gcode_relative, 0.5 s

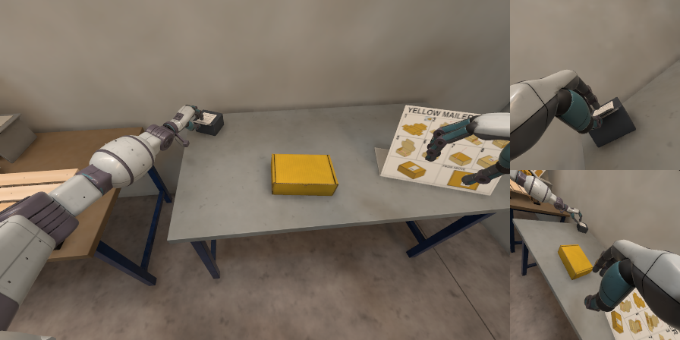R 493 -426 1156, 10 10 -99, 76 64 13, 61, tips 21 17 153, 30 98 155, 6 99 154. L 970 332 901, 67 -19 -72, -69 20 -70, 16, tips 21 -39 153, 30 -76 154, 6 -76 154. Base. Head 3 49. Camera 158 5 1497, 65 4 -76, 6 -100 0

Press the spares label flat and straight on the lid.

T1 G91 G1 X0.0 Y0.0 Z0.0 A0.0 B0.0 C0.0 S60.9
T2 G91 G1 X0.0 Y0.0 Z0.0 A0.0 B0.0 C0.0 S0.0
T2 M100 (thumb) 0.1 -6.6 0.3
T2 M100 (index) 0.0 7.5 0.2
T2 M100 (middle) 0.0 8.7 0.1
